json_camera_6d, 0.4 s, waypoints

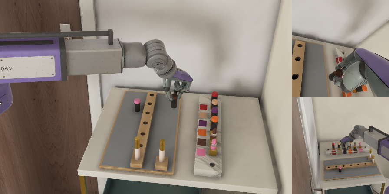R 97 -4 1233, 0 84 55, 73 -38 57, 14, tips 15 32 121, 23 61 123, 6 60 123, -8 29 68, -16 30 59. Base. Camera 1619, 0 -83 -55
{"arm": {"position": [0.097, -0.004, 1.233], "rotation": [-0.684, -0.402, 0.608, 0.729, -0.375, 0.572], "gripper": 0.014, "thumb": [0.015, 0.032, 0.121], "index": [0.023, 0.061, 0.123], "middle": [0.006, 0.060, 0.123], "ring": [-0.008, 0.029, 0.068], "little": [-0.016, 0.030, 0.059]}, "base": [0.000, 0.000, 0.000]}

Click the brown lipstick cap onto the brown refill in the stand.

{"arm": {"position": [0.165, 0.018, 1.160], "rotation": [-0.643, -0.420, 0.641, 0.766, -0.356, 0.535], "gripper": 0.000, "thumb": [0.017, 0.054, 0.113], "index": [0.022, 0.052, 0.120], "middle": [0.006, 0.048, 0.118], "ring": [-0.008, 0.029, 0.064], "little": [-0.016, 0.030, 0.057]}, "base": [0.000, 0.000, 0.000]}
